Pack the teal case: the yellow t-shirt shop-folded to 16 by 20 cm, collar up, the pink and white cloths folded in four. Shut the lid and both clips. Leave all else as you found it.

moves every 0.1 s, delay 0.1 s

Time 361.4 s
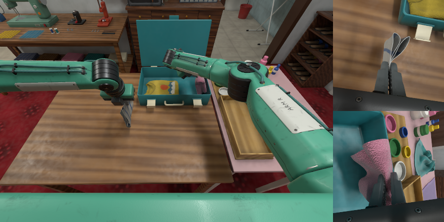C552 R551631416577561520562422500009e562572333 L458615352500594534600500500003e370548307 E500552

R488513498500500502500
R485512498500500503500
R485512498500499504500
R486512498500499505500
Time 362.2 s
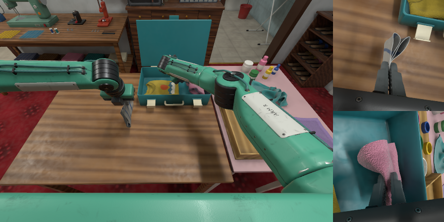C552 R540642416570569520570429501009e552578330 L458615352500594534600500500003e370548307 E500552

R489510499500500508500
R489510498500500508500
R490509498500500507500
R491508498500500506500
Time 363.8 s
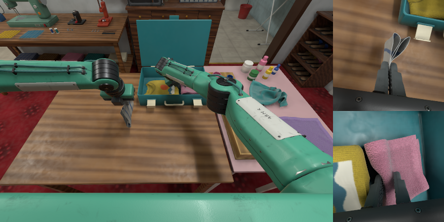C552 R530650416555581520582443501026e548581329 L458615352500594534600500500003e370548307 E500552

R496492498500500503500
R495489498500500504500e501492502
R492488498500500505500e501491502
R491486498500500505500
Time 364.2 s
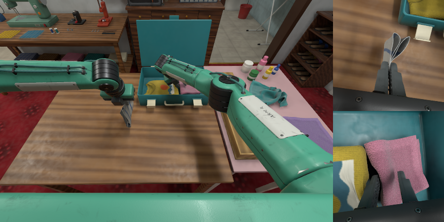C551 R527647416551584520586448501032e550578330 L458615352500594534600500500003e370548307 E500552

R491482498500500507500
R493479499500500509500
R495477499500500511500
R497476498500500511503
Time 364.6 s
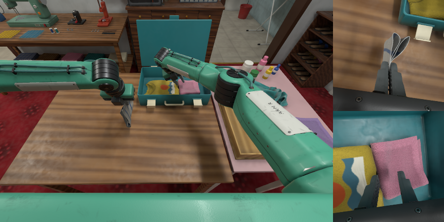C552 R523639416542589520590457501032e557574332 L458615352500594534600500500003e370548307 E500552

R501479496500499509500
R504483494500497507500
R507484492500497506500
R508482491501496506504e528493500
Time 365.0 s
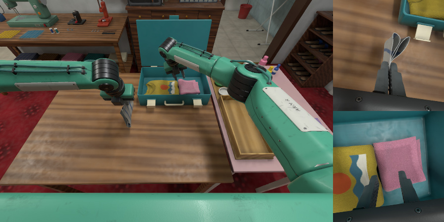C552 R523631414530593521595469503035e569571333 L458615352500594534600500500003e370548307 E500552

R509480490501496507500e531493498
R510479489500495509503e532495497
R511479487500495510500e536496494
R513478486500494510500
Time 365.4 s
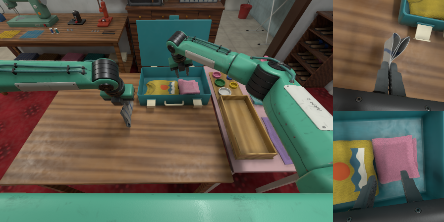C552 R527623410517596523598480510042e585568331 L458615352500594534600500500003e370548307 E500552

R515478485500492508500
R517478483501491507503
R520479481501489505500
R525478479501487504500
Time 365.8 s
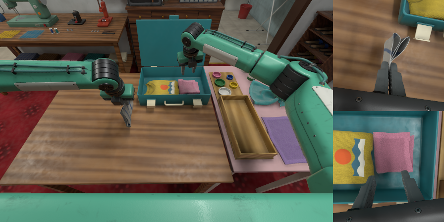C552 R533614404503597526597491521045e602567326 L458615352500594534600500500003e370548307 E500552

R528478477501486504500
R530478475502486504500
R532479474502485504500
R531480474501485504504
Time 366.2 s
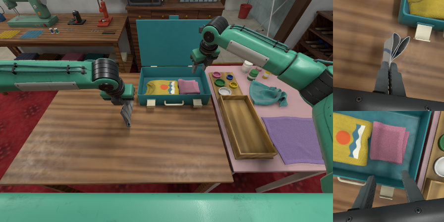C551 R545605394492596528591496541045e620565316 L458615352500594534600500500003e370548307 E500552

R528483475501485503500e534496474
R525485476502484503500e530495475
R521487478502484502500
R517489480503484500500
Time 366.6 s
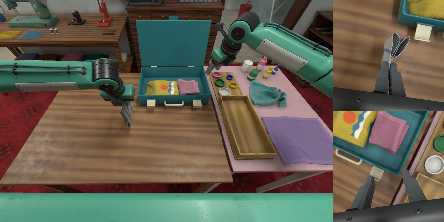C551 R557598383480594527579499561049e634564304 L458615352500594534600500500003e370549307 E500552

R514490482504483497500
R514491484505483495500
R513492484506483495500
R512492485506483495500
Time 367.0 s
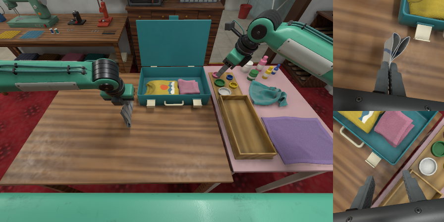C551 R563594376478593528561491579049e641563297 L458615352500594534600500500003e370548307 E500552

R511493486505484495500
R509493487505484495500
R508494488505485496500
R507495489505486496500
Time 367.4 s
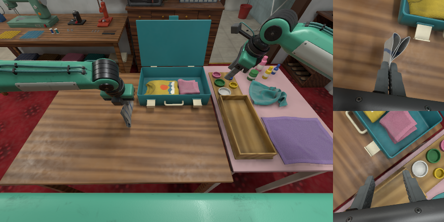C551 R567592371477593530539481590049e646562291 L458615352500594534600500500003e370548307 E500552

R506496490505486496500
R505496491504487496500
R503497492504488497500
R502497494504490497500
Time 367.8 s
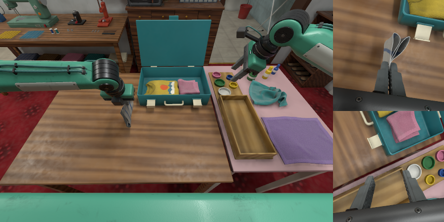C551 R570590367476592532517472595049e648562287 L458615352500594534600500500003e370548307 E500552

R502498494503491497500
R501498495503491497500
R500498496503492498500e503497496
R500498496502494498500
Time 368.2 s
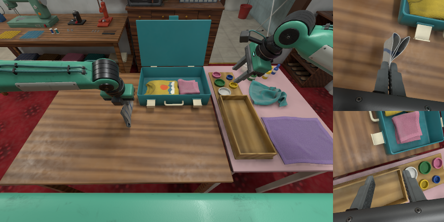C551 R571590365475591532504468594049e650561285 L458615353500594534600500500003e370548307 E500552

R500499497501496499500
hold
hold
hold
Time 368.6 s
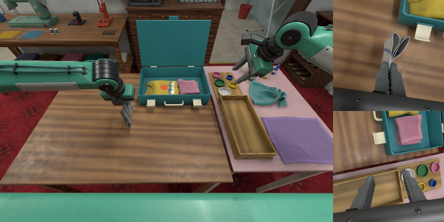C551 R571590364474591532499466594049e650561284 L458615353500594534600500500003e370548307 E500552

hold
hold
R498499499
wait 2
R499499499
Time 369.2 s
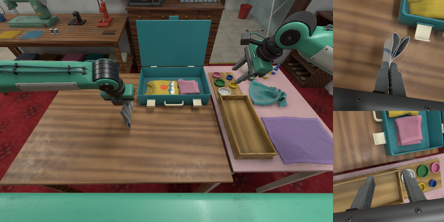C551 R570590364474591532499466594049e650561285 L458615353500594534600500500003e370548307 E500552

hold
L500499499
L503496502500500499500
L508493506500500498500
L511491509500500498500
L513490510500500498500
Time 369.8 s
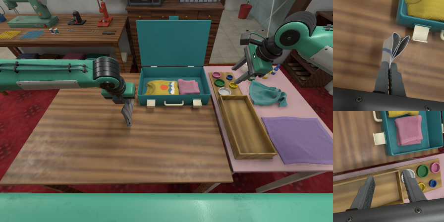C551 R570590364474591532499466594049e650561285 L460613354502594534600498500003e372548309 E500552

L514489511500500497500
L515488513501499496500
L517488514501499496500
L519488515500500496500
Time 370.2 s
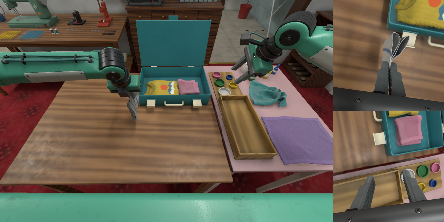C551 R570590364474591532499466594049e650561285 L467609360506594534600494501003e376547313 E500552

L521489516500500496500
L522490518501500496500
L524492519501500495500e520497513
L525495519500500494500e518500512
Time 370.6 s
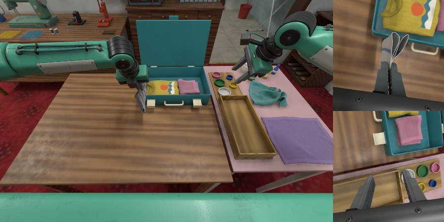C551 R570590364474591532499466594049e650561285 L476605368511593534599488500003e383546318 E500552

L527496520500500493500
L528498521501500492500
L529499522501500492500
L530498523501500492500
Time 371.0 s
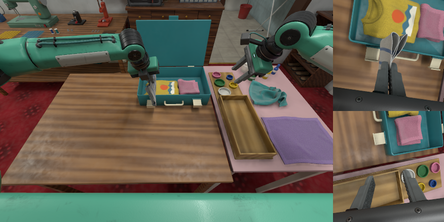C551 R570590364474591532499466594049e650561285 L490604378522591534597477500003e392549323 E500552

L532498523500499491500
L532498523500499491500e526508512
L532498524501500491500
L533498524501500491500
